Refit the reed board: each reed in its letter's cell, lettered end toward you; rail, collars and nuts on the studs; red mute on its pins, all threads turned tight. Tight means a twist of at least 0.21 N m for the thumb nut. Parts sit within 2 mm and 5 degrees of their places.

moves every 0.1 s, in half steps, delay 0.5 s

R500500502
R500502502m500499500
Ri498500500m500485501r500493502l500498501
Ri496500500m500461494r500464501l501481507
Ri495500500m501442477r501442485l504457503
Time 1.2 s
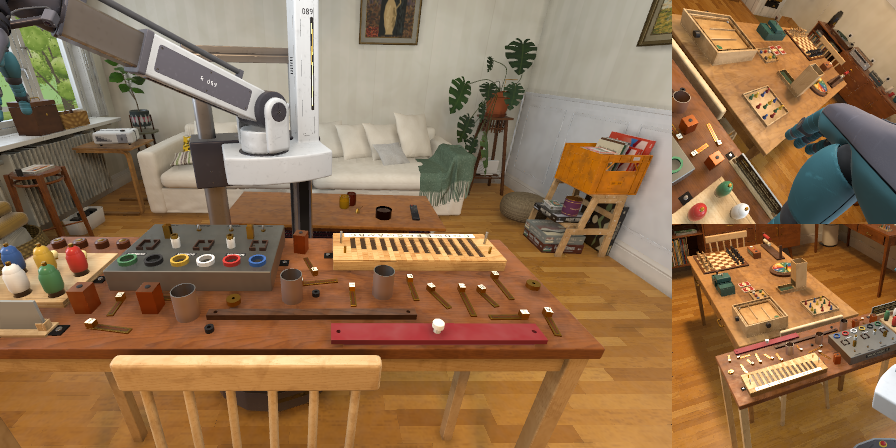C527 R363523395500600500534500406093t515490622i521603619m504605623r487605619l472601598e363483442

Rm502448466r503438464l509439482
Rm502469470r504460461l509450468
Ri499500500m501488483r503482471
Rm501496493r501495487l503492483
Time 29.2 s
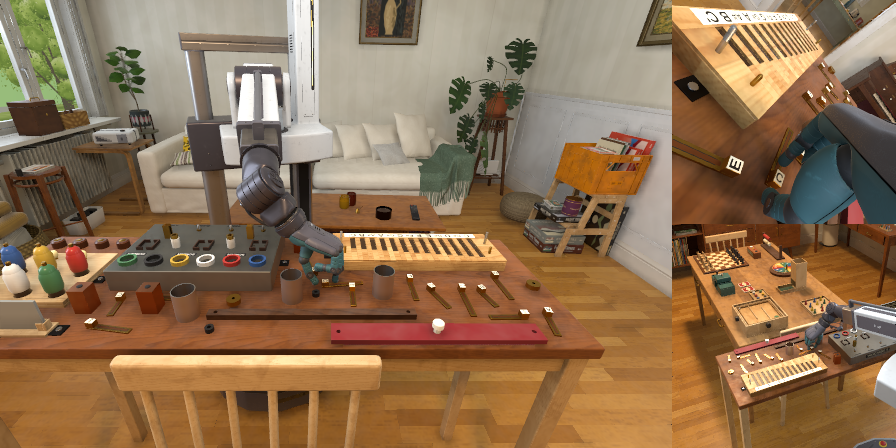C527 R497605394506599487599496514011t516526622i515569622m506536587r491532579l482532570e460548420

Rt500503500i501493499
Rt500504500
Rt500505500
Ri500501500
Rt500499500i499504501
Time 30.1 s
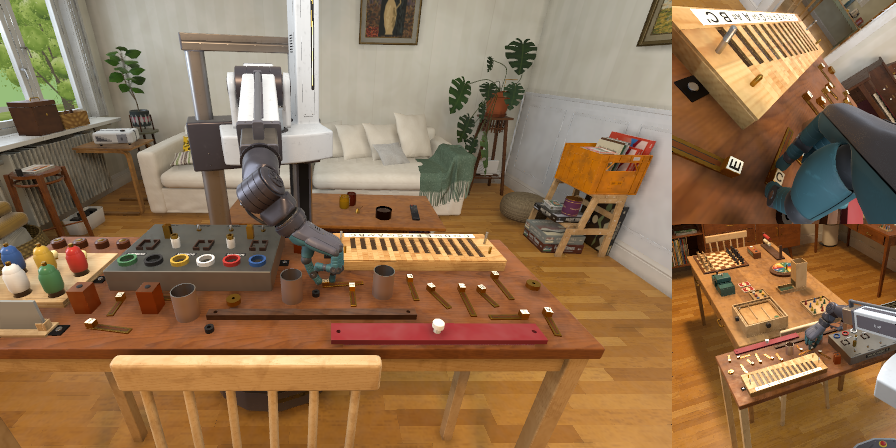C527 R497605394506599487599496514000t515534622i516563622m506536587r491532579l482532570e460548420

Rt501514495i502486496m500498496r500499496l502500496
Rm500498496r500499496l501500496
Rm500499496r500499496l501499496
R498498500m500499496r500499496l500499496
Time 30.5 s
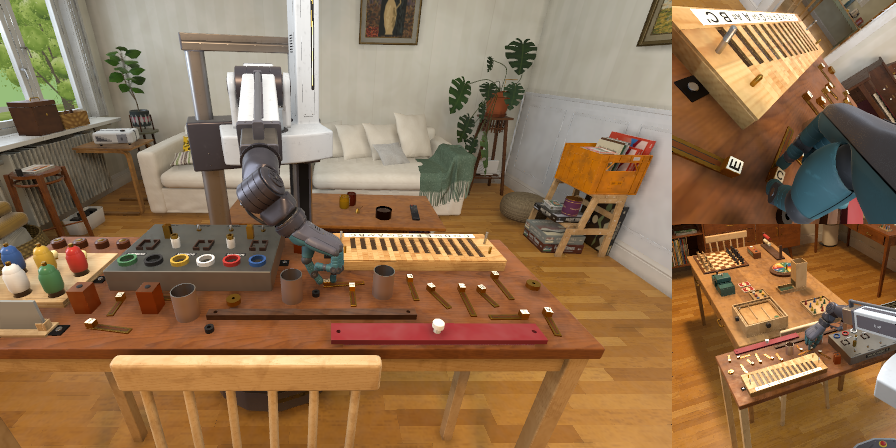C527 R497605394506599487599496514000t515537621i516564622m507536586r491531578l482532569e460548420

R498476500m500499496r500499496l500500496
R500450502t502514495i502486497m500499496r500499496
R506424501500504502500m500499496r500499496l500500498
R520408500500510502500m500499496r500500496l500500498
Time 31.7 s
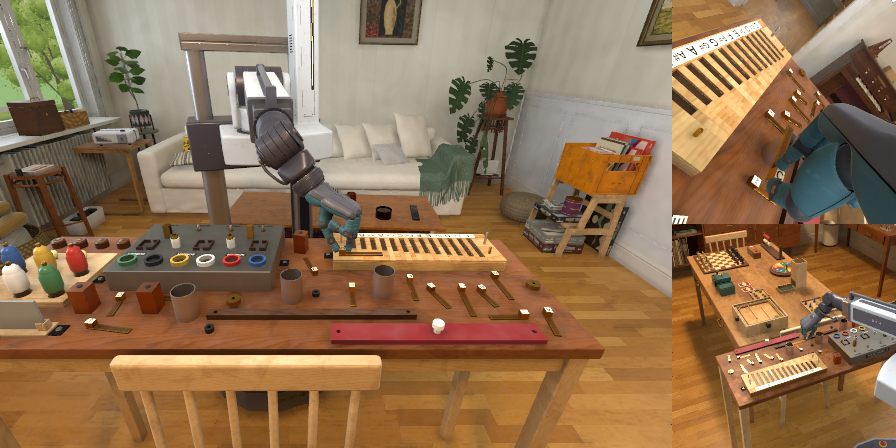C527 R508585396502599485600498495000t515537622i516562622m507531572r492529565l483531557e470532428

R604502571488558499500
R600500573488558499500
R603500569488560501500
R605500561490560503500
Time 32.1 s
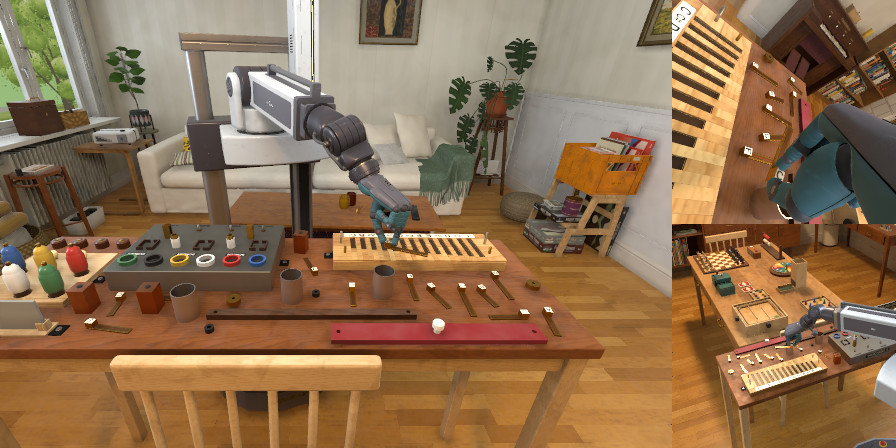C527 R533585403493598483590499456000t515538622i516562622m507532571r492528565l483531556e494531444

R608500557492558503500
R606502553494558503500
R596514546496552504500
R581526539496544504500
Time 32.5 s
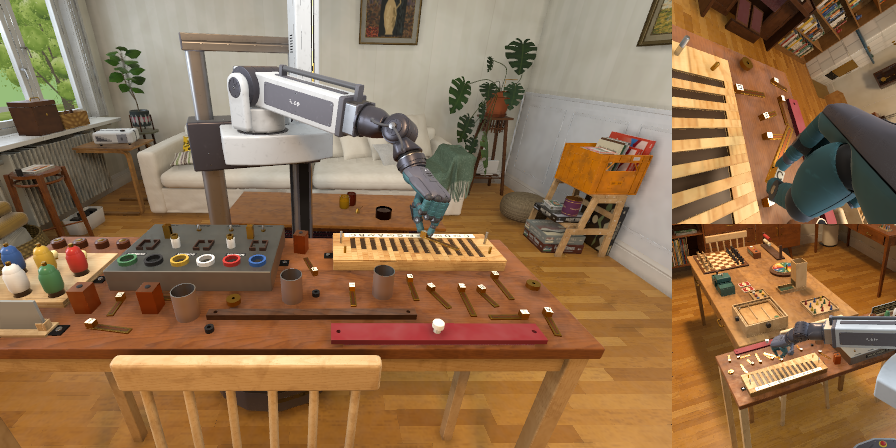C527 R555585417485597481563495423000t515538622i516562622m507532571r492528565l483531556e520533464

R546538524498526502500
R513542509
R496528502502502500500
hold
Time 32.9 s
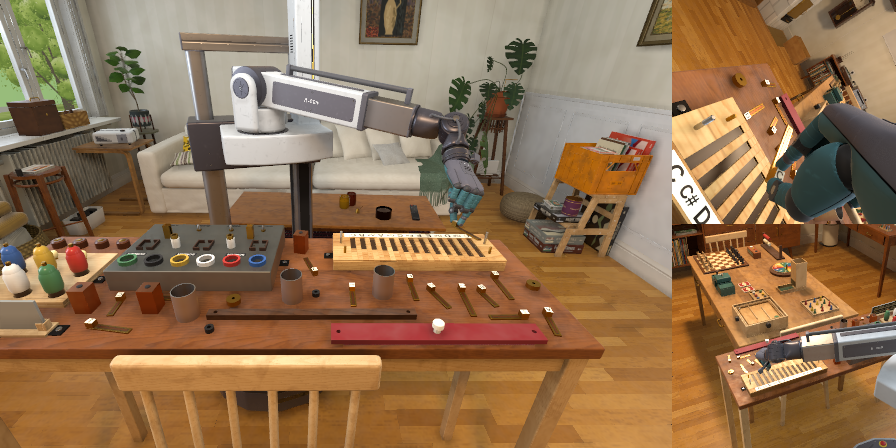C527 R577585430475595484525490404000t515538622i516562622m507532571r492528565l483531556e555535476

hold
R500498502500498500500
hold
R498496500
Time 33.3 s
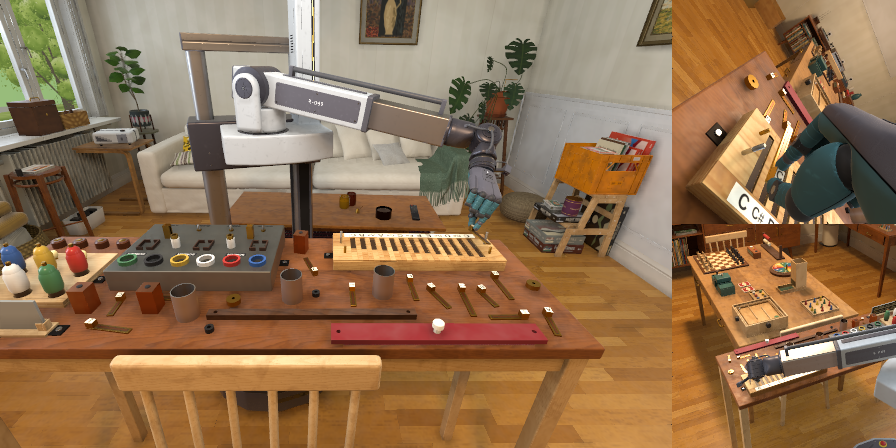C527 R589592436470594487504488401000t515538622i516562622m507532571r492528565l483531556e574542480

R494476499500498500500
R484454497500494498500
R452452480502476496500
R415462463504458494500
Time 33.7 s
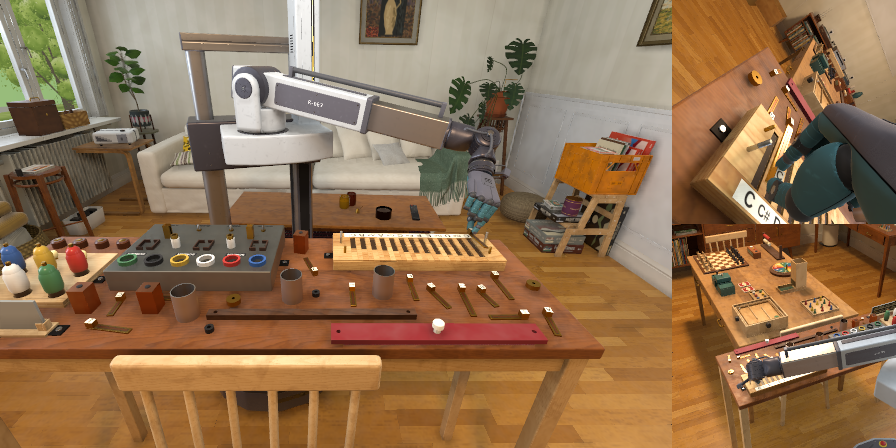C527 R589594436469594488504489401000t515538622i516562622m507532571r492528565l483531556e574543479

R392480451504446494500
R386492446504440494500
R384500442506438495500t503516493i502488497m500501499l501500501
R387502438508438497500
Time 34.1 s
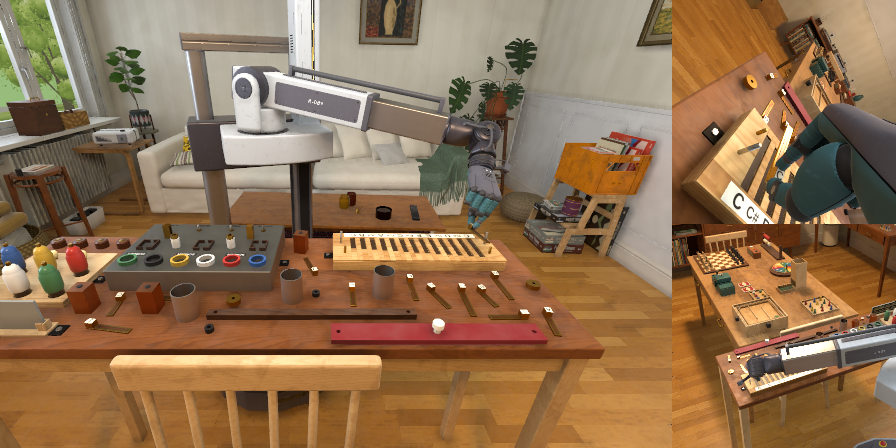C527 R588589435470595488506489401000t515538622i516562622m507532571r492528565l483531556e572539479

R389502430510440497500
R392500427510440499500
R389498432508438499500
R384498444506438499500
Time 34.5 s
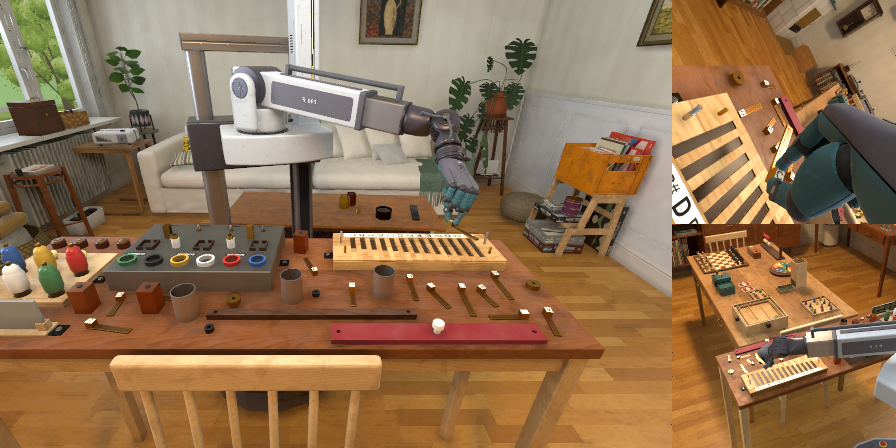C527 R568584425479596482542492409000t515538622i516562622m507532571r492528565l483531556e539533472

R379498458506440499500
R378500468504440498500
R378506474504440498500
R382516476504444498500
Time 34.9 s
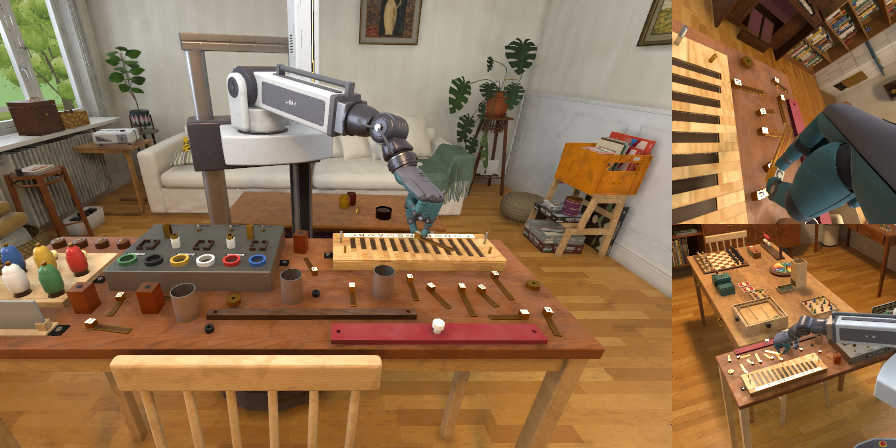C527 R545584410489598482577497436000t516538622i516562622m507533570r492528565l483531556e507531454

R399544481504454500500
R423570489504464500500
R456572496504478500500
R484558499
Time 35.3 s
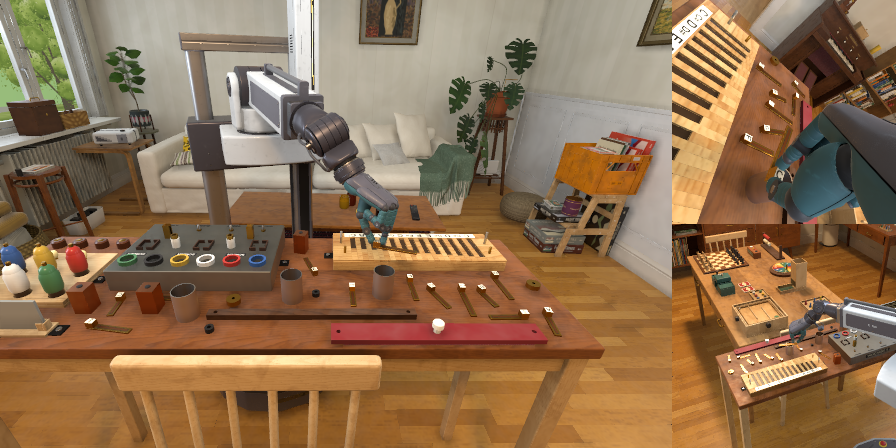C527 R520584399499599483597497476000t516538622i516562622m507533570r492528565l483531556e480530436

R498534502500498502500
hold
hold
hold
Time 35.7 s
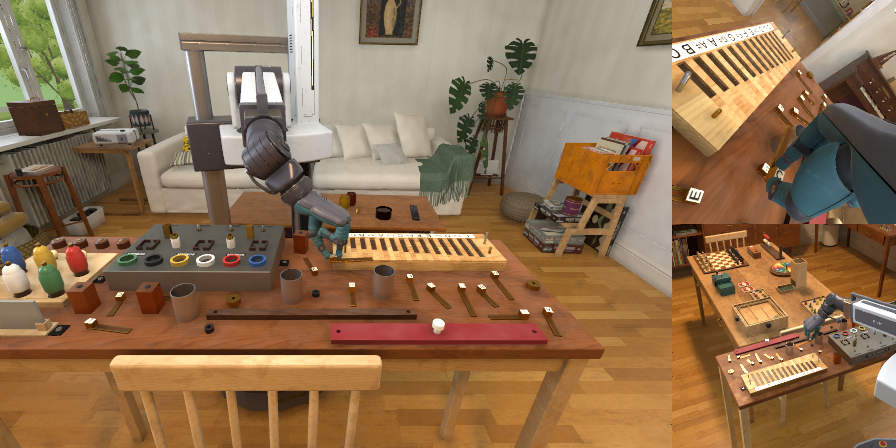C527 R499592394506599486599496510000t516538622i516562622m507533570r492528565l483531556e461537423

R500510502
R500520502
R500524502
R498522502t502512496i501491498
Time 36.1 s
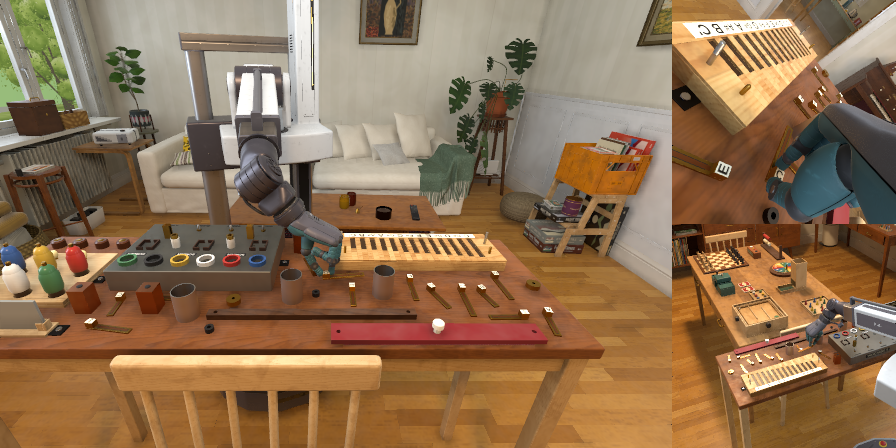C527 R497600394506599486599496514000t516538622i516562622m507533570r492528565l483531556e460544421

R498514502t500504499i500497500r500500499l500500501
Rt500499500i500501500r500500501l501500500
Rr499500500l501500500
Rt500499499i500501500r500500499l501500500
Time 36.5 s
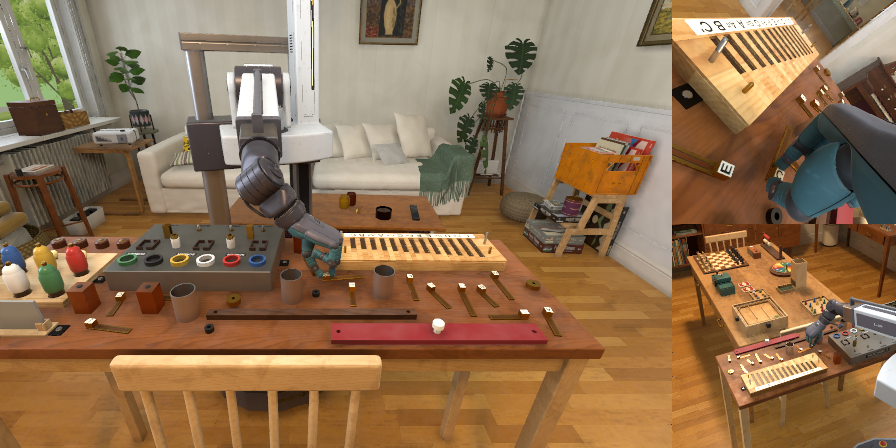C527 R497602394506599486599496514000t516538622i516562622m507533570r492528565l483531556e460546420

Rr500500499l499500500
Rt500498499i499503500l499500500
Rt500491500i499507500m500500504r500500503l500500505
Rm500501505l500500505
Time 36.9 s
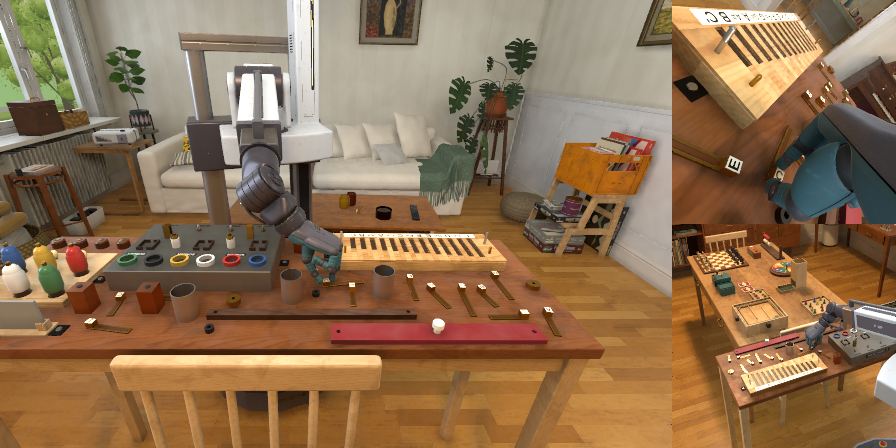C527 R497605394506599486599496514000t516537622i516563622m507533570r492528565l483531556e460548420

Ri500503500m500502511r500502509l500501507
Rm500501506l500500507
Ri500499500m500500508r500501505l500501508
Rm500501506r499502505l500501507
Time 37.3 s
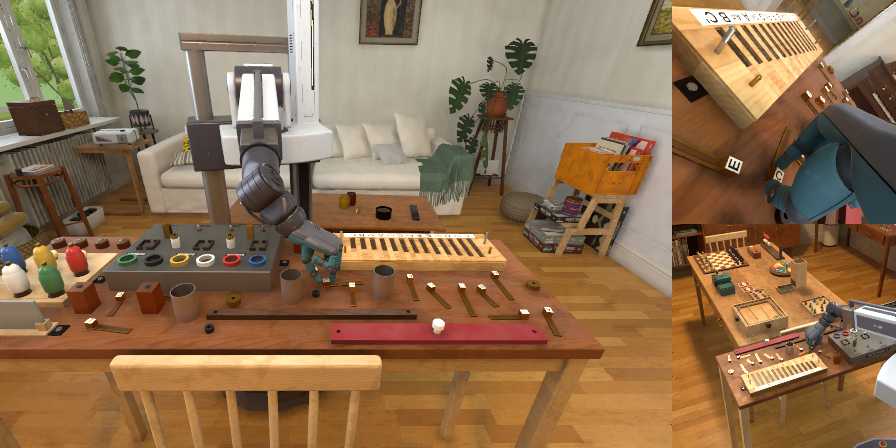C527 R497605394506599486599496514000t515535621i516565623m507533570r492528565l483531556e460548420

Rr499501503
Rr499501503
R498498502m499501502r500500501l500501502
R498482504m499501502
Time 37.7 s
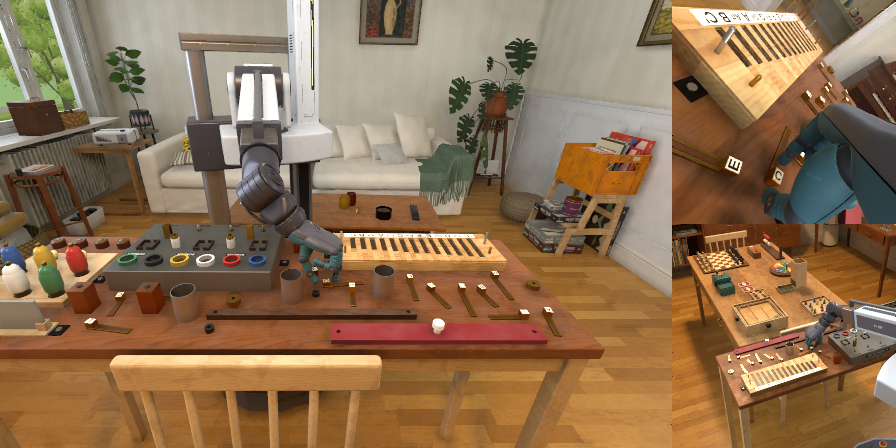C527 R497605394506599486599496514010t515527621i515570623m507534579r492530573l482531563e460548420

R498466506
R497460508m500501501
R498464506
R498478504
